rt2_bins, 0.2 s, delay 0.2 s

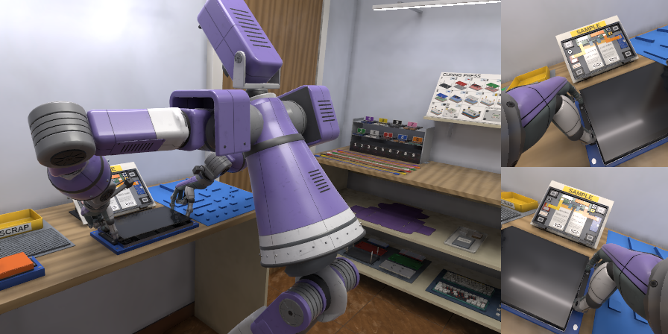R 385 33 836, 0 32 -95, 100 0 0, 45, tips 13 6 124, 14 88 125, 6 44 72, -10 41 64. L 386 287 840, 0 -32 -95, -100 1 0, 44, tips 13 -7 125, 14 -88 125, 6 -43 71, -10 -40 64. Base. Camera -573 756 1316, 64 -72 -25, -74 -67 5

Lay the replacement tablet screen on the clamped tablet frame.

0 128 128 127 128 128 128 136 128 128 128 128 128 128 128 128 128 128 128 128 128 128 127 128 128 128 135 128 128 128 128 128 128 128 128 129 128 128 129 128 128 128
